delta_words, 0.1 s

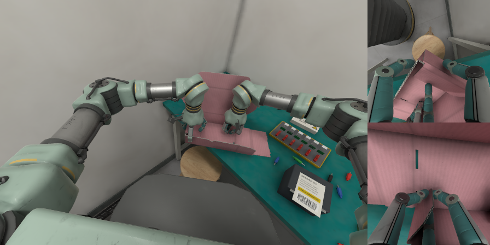R 227 556 422, 0 100 2, -79 -1 61, 0, tips 0 -8 145, 4 5 145, -5 4 146. L 37 514 386, 1 100 0, -77 0 64, 67, tips 0 41 147, 35 -21 147, -36 -22 147. Base. Head 9 49. Camera 1374, 0 76 65, 100 0 0

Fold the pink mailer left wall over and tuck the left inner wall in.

R down 20 near 2 tipnear 3 open 43t500530479i467478465m534480465 L left 1 down 4 away 1 tipaway 0 close 7t500495500i498501500m505504500 B500500500
